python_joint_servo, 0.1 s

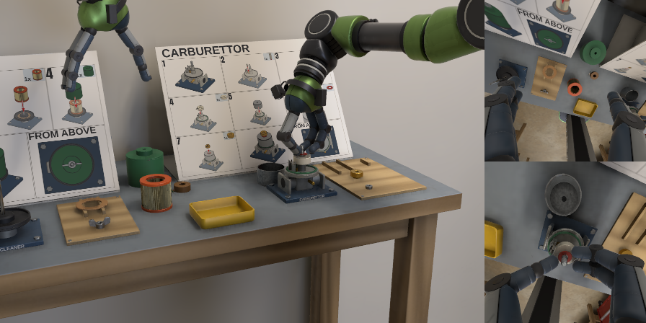R joints -6 16 71 42 -92 83, 541 -95 79, -1 3 -100, 21 -98 -3, 17, tips 0 -18 129, 12 17 130, -12 17 130. L joints 6 43 54 40 -98 88, 716 221 239, 4 0 -100, 0 -100 0, 126, tips 0 75 145, 12 -74 147, -12 -74 147. Torso joints 826. Base. Camera -308 627 423, 79 -54 -31, -57 -82 -1
right.servo_j([-0.103, 0.272, 1.245, 0.727, -1.606, 1.452])
right.gripper.move(0.017)
right.move_thumb(0.000, -0.018, 0.129)
right.move_index(0.012, 0.017, 0.130)
right.move_middle(-0.012, 0.017, 0.130)
left.servo_j([0.112, 0.746, 0.950, 0.706, -1.706, 1.539])
left.gripper.move(0.126)
left.move_thumb(0.000, 0.075, 0.145)
left.move_index(0.012, -0.074, 0.147)
left.move_middle(-0.012, -0.074, 0.147)
torso.move(0.826)
base.move(0.000, 0.000, 0.000)

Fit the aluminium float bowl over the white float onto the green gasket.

right.servo_j([-0.103, 0.272, 1.245, 0.728, -1.605, 1.452])
right.gripper.move(0.009)
right.move_thumb(0.000, -0.014, 0.129)
right.move_index(0.012, 0.012, 0.130)
right.move_middle(-0.012, 0.013, 0.130)
